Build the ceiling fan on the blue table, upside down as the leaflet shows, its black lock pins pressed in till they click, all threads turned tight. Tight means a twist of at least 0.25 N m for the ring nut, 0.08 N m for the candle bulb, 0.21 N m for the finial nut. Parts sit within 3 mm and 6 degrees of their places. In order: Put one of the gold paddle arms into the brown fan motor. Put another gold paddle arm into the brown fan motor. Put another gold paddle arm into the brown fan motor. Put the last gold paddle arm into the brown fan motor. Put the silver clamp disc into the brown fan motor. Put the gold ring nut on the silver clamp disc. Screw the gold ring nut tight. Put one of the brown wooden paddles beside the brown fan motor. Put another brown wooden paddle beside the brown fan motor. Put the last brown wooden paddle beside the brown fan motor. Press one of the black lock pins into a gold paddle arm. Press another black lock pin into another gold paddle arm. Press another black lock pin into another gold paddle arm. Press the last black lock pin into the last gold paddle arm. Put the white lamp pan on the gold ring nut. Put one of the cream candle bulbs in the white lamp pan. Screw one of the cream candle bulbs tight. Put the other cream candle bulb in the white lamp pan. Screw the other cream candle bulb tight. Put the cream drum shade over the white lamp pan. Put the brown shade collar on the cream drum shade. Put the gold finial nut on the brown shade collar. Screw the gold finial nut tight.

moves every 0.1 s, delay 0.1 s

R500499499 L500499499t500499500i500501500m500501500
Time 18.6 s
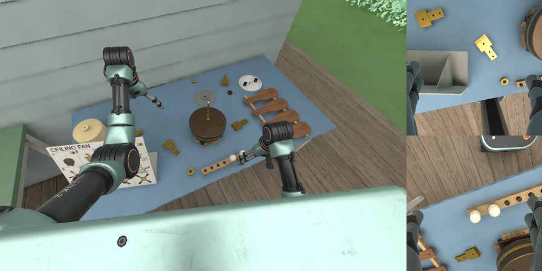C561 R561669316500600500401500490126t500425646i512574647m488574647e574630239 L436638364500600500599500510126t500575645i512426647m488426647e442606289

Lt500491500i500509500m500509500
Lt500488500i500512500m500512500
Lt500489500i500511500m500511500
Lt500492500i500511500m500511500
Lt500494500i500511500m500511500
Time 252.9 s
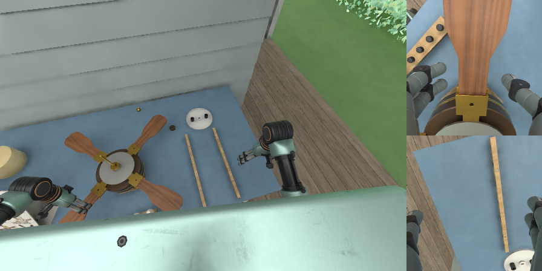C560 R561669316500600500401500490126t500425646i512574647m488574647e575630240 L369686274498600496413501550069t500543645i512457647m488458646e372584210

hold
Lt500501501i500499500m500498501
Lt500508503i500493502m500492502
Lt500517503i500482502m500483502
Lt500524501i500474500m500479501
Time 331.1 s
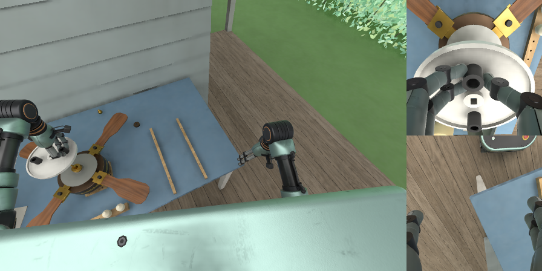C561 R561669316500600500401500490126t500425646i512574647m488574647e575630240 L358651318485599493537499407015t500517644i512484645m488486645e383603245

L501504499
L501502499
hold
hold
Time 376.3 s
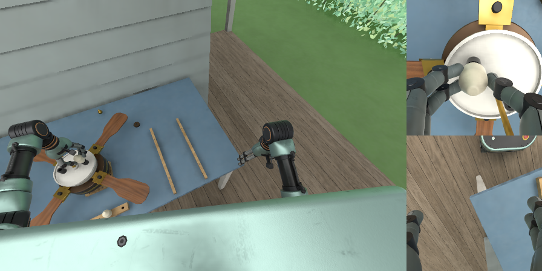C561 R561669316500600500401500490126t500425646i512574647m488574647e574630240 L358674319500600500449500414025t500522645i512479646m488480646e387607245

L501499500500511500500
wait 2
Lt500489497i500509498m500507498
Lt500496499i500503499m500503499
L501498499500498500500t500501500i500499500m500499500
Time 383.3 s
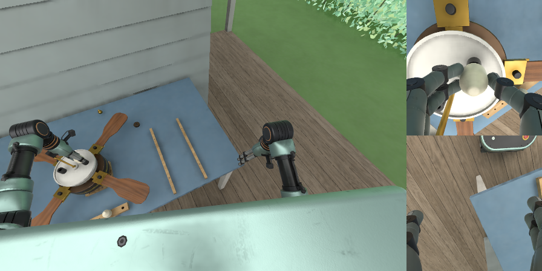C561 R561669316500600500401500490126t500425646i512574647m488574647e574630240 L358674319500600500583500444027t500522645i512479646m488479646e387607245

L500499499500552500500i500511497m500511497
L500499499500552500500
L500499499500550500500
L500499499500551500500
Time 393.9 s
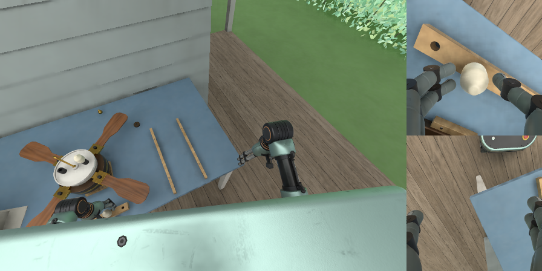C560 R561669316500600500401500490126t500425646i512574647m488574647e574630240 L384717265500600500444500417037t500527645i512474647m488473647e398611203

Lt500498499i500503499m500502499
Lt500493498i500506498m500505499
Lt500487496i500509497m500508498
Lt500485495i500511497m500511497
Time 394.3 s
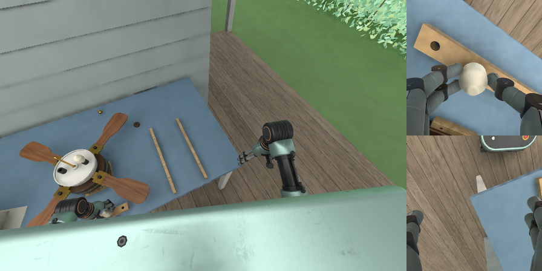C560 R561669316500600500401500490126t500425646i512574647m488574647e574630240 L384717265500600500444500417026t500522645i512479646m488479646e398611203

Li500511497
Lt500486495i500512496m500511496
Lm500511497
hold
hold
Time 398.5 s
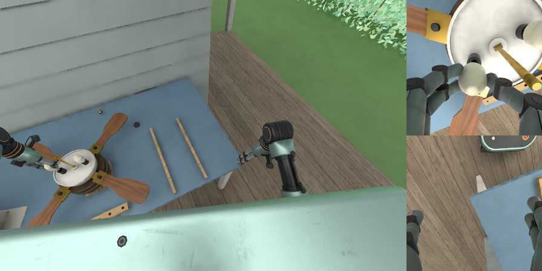C561 R561669316500600500401500490126t500425646i512574647m488574647e575630240 L336668308499600499599501488025t500521645i512479646m488479646e377597241

L501504499
L501504499
L501504499
L501504499
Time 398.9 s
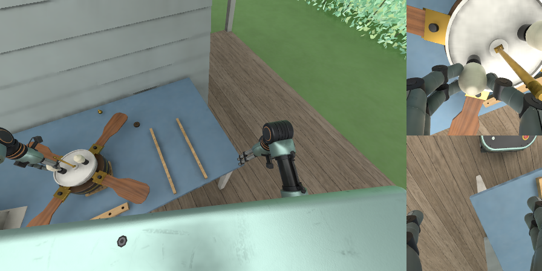C561 R561669316500600500401500490126t500425646i512574647m488574647e575630240 L336671308499600499599501488025t500521645i512479646m488479646e378598242

L501504499
hold
L501498499
hold
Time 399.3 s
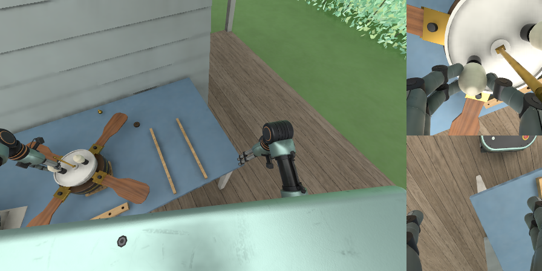C560 R561669316500600500401500490126t500425646i512574647m488574647e574630240 L336672308498600499599501488025t500521645i512479646m488479646e379599243

L501499499
hold
hold
hold
L501499499500519500500
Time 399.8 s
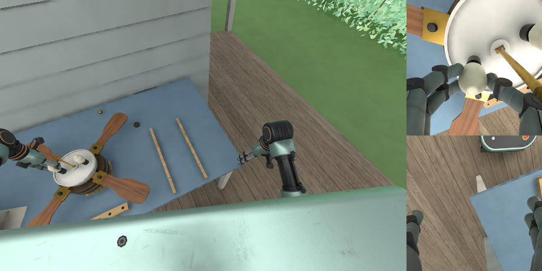C560 R561669316500600500401500490126t500425646i512574647m488574647e574630240 L336672308498600499599501488025t500521645i512479646m488479646e379598242

L501499499500539500500
L501499498500547500500
L501499498500547500500
L501499498499548500500t500487496m500513495
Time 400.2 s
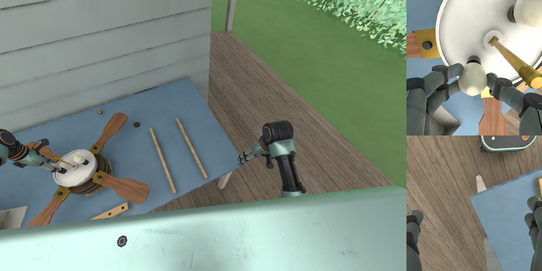C561 R561669316500600500401500490126t500425646i512574647m488574647e575630240 L336672308498600500578502438025t500521645i512479646m488479646e378598241

L501499498499547500500
L501499499500548500500
L501499499500547500500
L501499499500547500500
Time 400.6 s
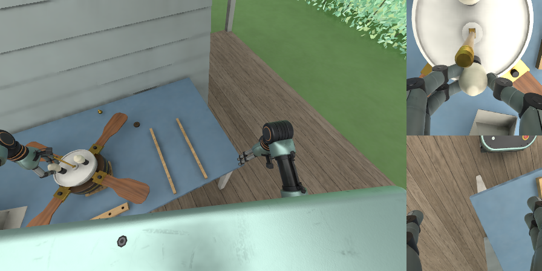C561 R561669316500600500401500490126t500425646i512574647m488574647e575630240 L336672308498600501518501402025t500522645i512479646m488480646e378598241

L501499499500544500500
L501499499500527500500
L501499499500509500500
hold
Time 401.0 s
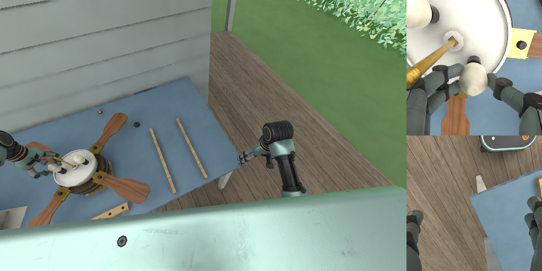C560 R561669316500600500401500490126t500425646i512574647m488574647e575630240 L335672308499600501468501405025t500522645i512479646m488480646e378598241

hold
Lt500489497i500507498m500509497
L501499499500499500500t500496499i500503499m500503499
L501499499500498500500t500501500i500499500m500499500
L501499499500495500500t500502500i500498500m500498500
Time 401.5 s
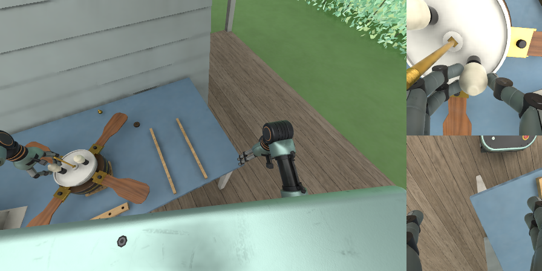C560 R561669316500600500401500490126t500425646i512574647m488574647e575630240 L335672308499600501469501405027t500523645i512479646m488479646e378598241

L502499499500478500500t500503500i500497500m500497500
L502500500499460499500t500504500i500496500m500496500
L501499500499453499500
L501499500500450500500i500497500
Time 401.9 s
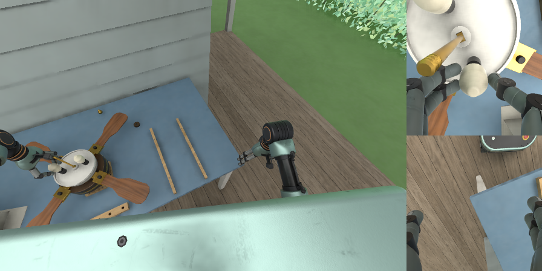C561 R561669316500600500401500490126t500425646i512574647m488574647e575630240 L336672308500600500519500402035t500527645i512475646m488475646e379598243

L502498499500450501500t500501500
L502498499500450501500t500501500m500499501
L501498499500449500500m500499501
L501499500501449500500
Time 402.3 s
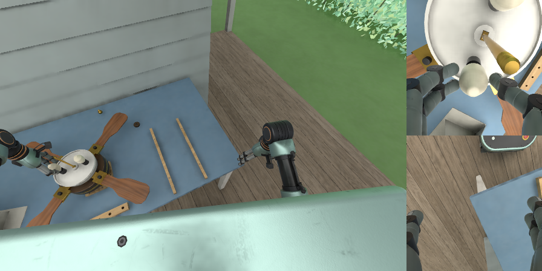C560 R561669316500600500401500490126t500425646i512574647m488574647e575630240 L336672308500600499581500442038t500528645i512473646m488473647e379598243

L502499500500450500500m500499500
L502498500500454500500
L501498500500472501500
L501499499500490501500
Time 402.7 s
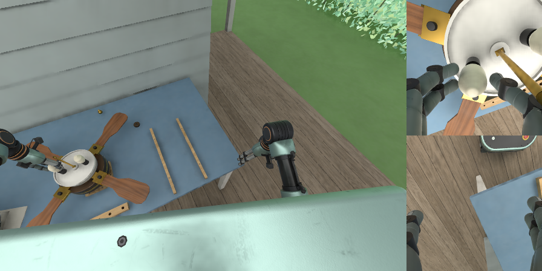C561 R561669316500600500401500490126t500425646i512574647m488574647e575630240 L336672308500600499600500500039t500528645i512473646m488473647e379598243

hold
hold
L501498498501501500500t500496500i500504500m500504500
L501498498501502500500t500495500i500505500m500505500
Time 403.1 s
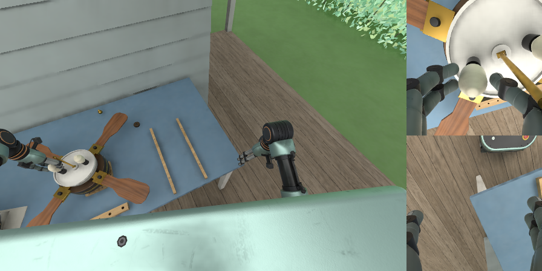C561 R561669316500600500401500490126t500425646i512574647m488574647e575630240 L336672308500600500600500502037t500527645i512474646m488473647e379598242

L500498498500502500500t500495500m500505500
Lt500495500i500505500m500505500
L501499499500501500500t500499500i500501500m500501500
L501499499500505500500t500494498i500504499m500504499
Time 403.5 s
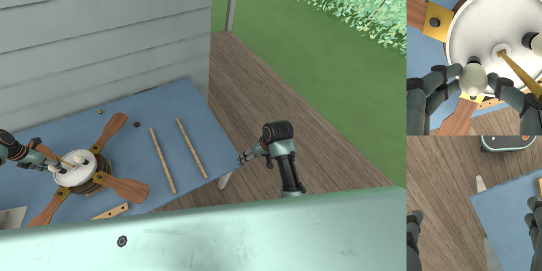C561 R561669316500600500401500490126t500425646i512574647m488574647e575630240 L336672308500600500600500499029t500523646i512478647m488478647e379598242

L501499499500522500500t500489496i500508497m500508497
L501499499500540500500t500485494i500511496m500511496
L501498499500549500500t500486495
L501498499500551500500t500485495i500511497m500511497
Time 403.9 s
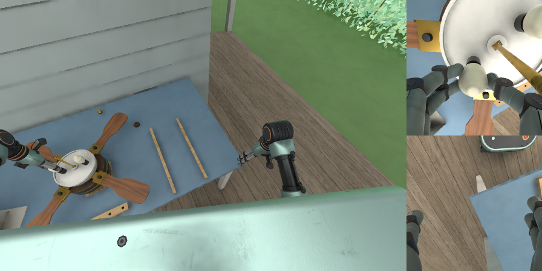C561 R561669316500600500401500490126t500425646i512574647m488574647e575630240 L336672308500600500587500451026t500522645i512479646m488479646e379598243

L501498498500551500500
L501498498500552500500t500486495
L501498499500551500500
L501499499500550500500
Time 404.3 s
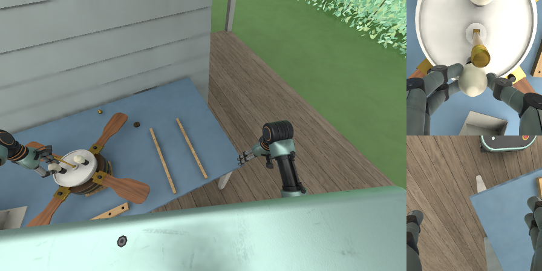C561 R561669316500600500401500490126t500425646i512574647m488574647e575630240 L336672308500600500529500404026t500521645i512479646m488479646e379598242

L501499499500551500500
L501499499500548500500
L501498499500529500500
L501498499500510500500
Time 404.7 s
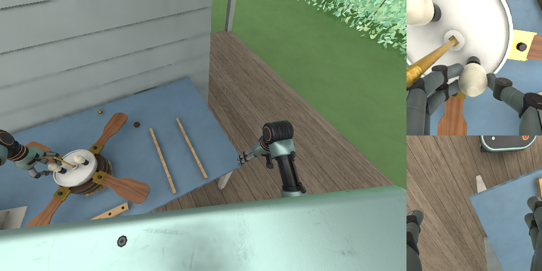C561 R561669316500600500401500490126t500425646i512574647m488574647e575630240 L335672308500600500467500406025t500521645i512479646m488479646e379598243

hold
hold
Lt500490497i500509498m500508498
L502499499500499500500t500496499i500503499m500503499
L502499499500498500500t500501500i500499500m500499500
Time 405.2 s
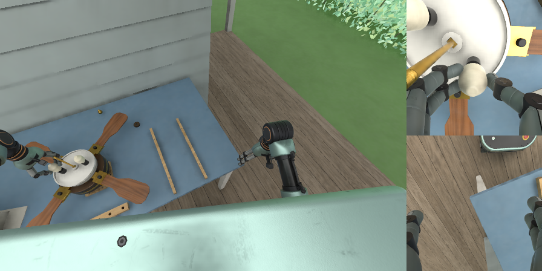C561 R561669316500600500401500490126t500425646i512574647m488574647e575630240 L335672308500600500466500406026t500522645i512479646m488479646e379598243

L502499499500494500500t500502500i500498500m500498500
L501498499500478500500t500503500i500497500m500497500
L501498499500460500500t500503500i500496500m500496500
L502498499500450500500
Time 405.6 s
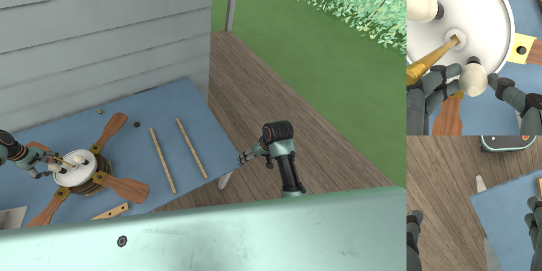C561 R561669316500600500401500490126t500425646i512574647m488574647e575630240 L335672308500600500498500400033t500525645i512476646m488475646e379598243

L502499499500449500500t500502500
L501499499500450501500t500502500i500498500
L501499500500449501500m500499500
L502498500500450500500
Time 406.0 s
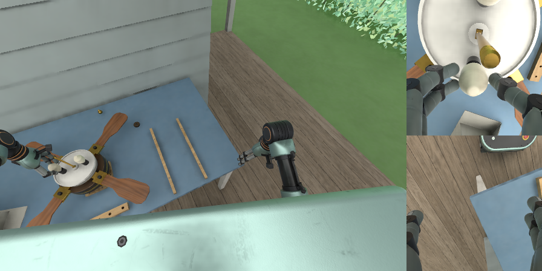C561 R561669316500600500401500490126t500425646i512574647m488574647e575630240 L336673308500600500567500426038t500528645i512473646m488473646e379598243

L502498499500448500500t500501500
L501499499500450500500
L501499499501453500500
L501498500501470500500
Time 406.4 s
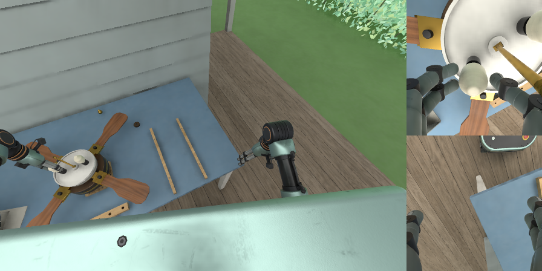C561 R561669316500600500401500490126t500425646i512574647m488574647e575630240 L336673308500600500600500492039t500529645i512473646m488473646e379598243

L501498499500490500500
hold
hold
Lt500496500i500504500m500504500
L501499499500501501500t500495500i500505500m500505500
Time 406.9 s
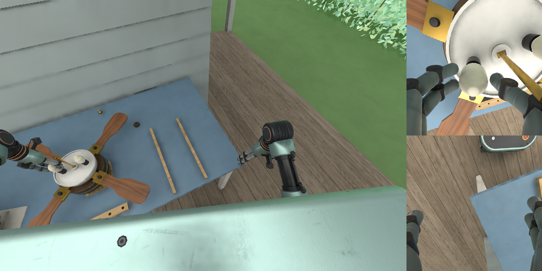C561 R561669316500600500401500490126t500425646i512574647m488574647e575630240 L336672308500600500600500501038t500528645i512473646m488474646e379598243

Lt500495500
L502498499500501500500t500495500i500505500m500505500
L502498499500501500500t500500501i500505500m500504500
L501498499500505500500t500497499i500502499m500502499
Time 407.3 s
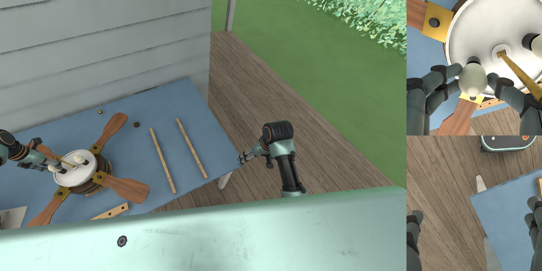C561 R561669316500600500401500490126t500425646i512574647m488574647e575630240 L336672308500600500600500500029t500524646i512478647m488478647e379598243

L501499499500522500500t500491497i500505498m500506498
L501499499500541500500t500485495i500509497m500510497
L501498499500549500500t500485495i500510497m500511497
L501498498500550500500t500485495i500512497m500512497
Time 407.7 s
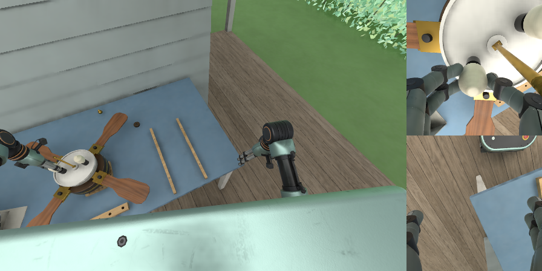C561 R561669316500600500401500490126t500425646i512574647m488574647e575630240 L336673308500600500587500451026t500521645i512479646m488479646e379598243

L501499498500551500500
L501499498500551500500m500512496
L501498499500551500500
L501499499500550500500
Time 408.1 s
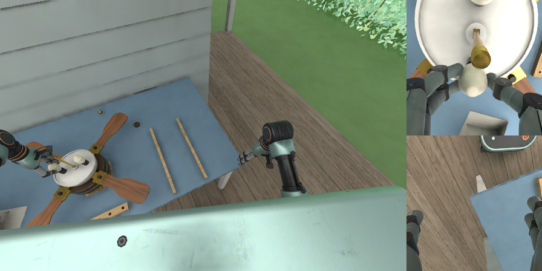C560 R561669316500600500401500490126t500425646i512574647m488574647e575630240 L336673308500600500529500404025t500521645i512479646m488479646e379598243

L501499499500551500500
L501499499500547500500
L501499499500529500500
L501498499500510500500
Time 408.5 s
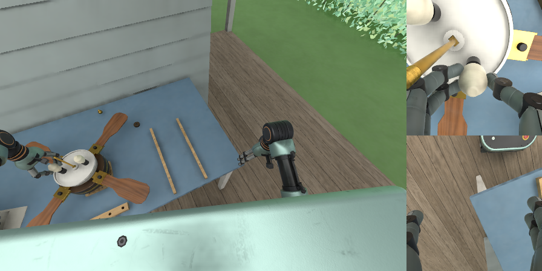C561 R561669316500600500401500490126t500425646i512574647m488574647e575630240 L335673308500600500467500406025t500521645i512479646m488479646e379598243

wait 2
Lt500489496i500509497m500509497
Lt500496499i500503499m500503499
L502499499500498500500t500501500i500499500m500499500
L502499499500494500500t500502500i500498500m500498500
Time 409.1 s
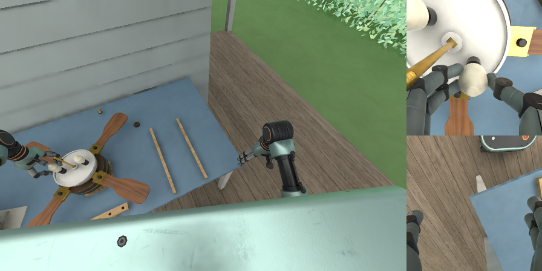C561 R561669316500600500401500490126t500425646i512574647m488574647e575630240 L335673308500600500467500406028t500523646i512478647m488478646e379598243

L502499499500477500500t500503500i500497500m500497500
L502499499500460501500t500504500i500496500m500496500
L501498499500451501500t500504500i500496500m500496500
L501498499500449500500
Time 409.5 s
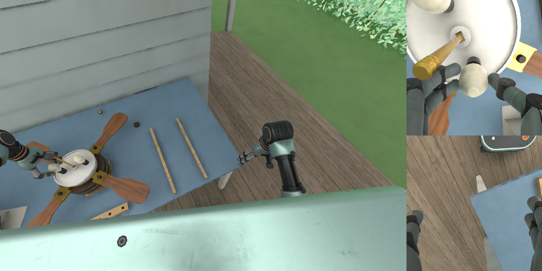C561 R561669316500600500401500490126t500425646i512574647m488574647e575630240 L336673308499600500516500401036t500527646i512474647m488474647e379599243

L501498500501448500500
L502499500501449500500i500499500
L502499499500450500500
L501498499500450500500
